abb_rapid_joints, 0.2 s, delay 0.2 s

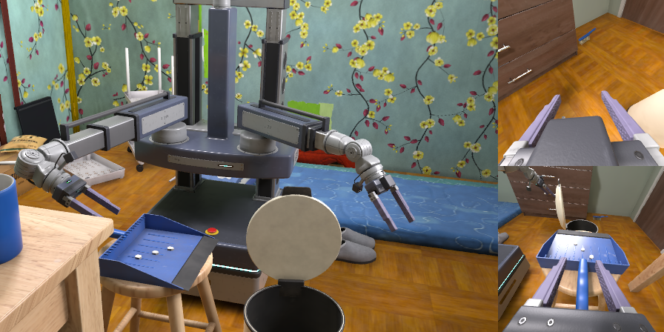R joints 10 119 135 62 -99 85, 692 -73 539, -1 88 -47, 100 1 0, 56. L joints 55 5 24 0 -44 0, 394 662 485, 41 59 -70, 82 -58 0, 80. Torso joints 162. Camera 1692 503 1094, -92 -20 -35, -23 97 4
T_ROB_R: MoveAbsJ [10.0,119.1,134.6,61.5,-99.2,85.2], vmax, fine, tool0;
T_ROB_R: g_MoveTo 56.0;
T_ROB_L: MoveAbsJ [55.1,5.3,24.4,0.3,-44.1,-0.4], vmax, fine, tool0;
T_ROB_L: g_MoveTo 80.0;
Set_torso [161.7];

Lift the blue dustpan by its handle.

T_ROB_R: MoveAbsJ [9.4,118.7,134.1,59.3,-98.0,85.4], vmax, fine, tool0;
T_ROB_R: g_MoveTo 46.0;
T_ROB_L: MoveAbsJ [55.2,5.5,24.5,0.4,-44.2,-0.5], vmax, fine, tool0;
